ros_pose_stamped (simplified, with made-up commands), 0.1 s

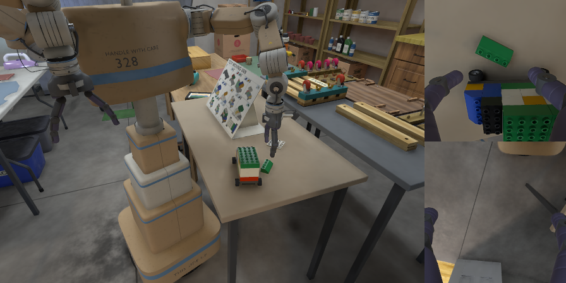R 319 -260 307, 0 0 -100, 0 100 0, 126, tips 0 -74 146, 0 74 147. L 463 286 106, 0 0 -100, 84 -55 0, 74, tips 0 46 146, 0 -45 146. Base. Camera 953 -291 604, -70 46 -54, 57 82 -3
right_pose: {position: {x: 0.3192, y: -0.2602, z: 0.3066}, orientation: {x: 0.000, y: -1.000, z: 0.000, w: 0.000}}
right_gripper: {position: 0.1261}
right_thumb: {thumb_x: 0.0000, thumb_y: -0.0744, thumb_z: 0.1461}
right_index: {index_x: 0.0000, index_y: 0.0737, index_z: 0.1467}
left_pose: {position: {x: 0.4630, y: 0.2862, z: 0.1056}, orientation: {x: 0.880, y: 0.475, z: -0.002, w: 0.000}}
left_gripper: {position: 0.0744}
left_thumb: {thumb_x: 0.0000, thumb_y: 0.0459, thumb_z: 0.1464}
left_index: {index_x: 0.0000, index_y: -0.0452, index_z: 0.1461}
base: {forward: 0.0000, left: 0.0000, turn_left: 0.000}

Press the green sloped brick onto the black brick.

right_pose: {position: {x: 0.3192, y: -0.2604, z: 0.3061}, orientation: {x: 0.000, y: -1.000, z: -0.001, w: 0.001}}
right_index: {index_x: 0.0000, index_y: 0.0736, index_z: 0.1468}
left_pose: {position: {x: 0.4638, y: 0.2857, z: 0.0690}, orientation: {x: 0.943, y: 0.332, z: 0.002, w: 0.000}}
left_index: {index_x: 0.0000, index_y: -0.0450, index_z: 0.1462}
